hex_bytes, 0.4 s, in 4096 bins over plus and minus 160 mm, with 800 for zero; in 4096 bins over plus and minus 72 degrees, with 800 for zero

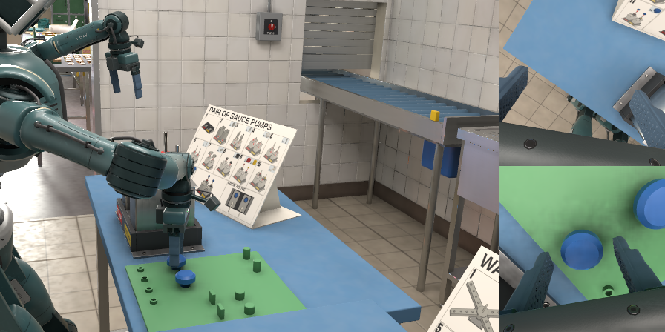R -141 578 1243, 0 100 0, -1 0 -100, 64. L -362 306 1815, 12 99 11, 71 -1 -71, 107. Base. Camera 623, 1 28 96, 100 -4 0

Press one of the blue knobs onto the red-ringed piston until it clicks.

8067FD8B98008008006B680080080080080080005F800800800
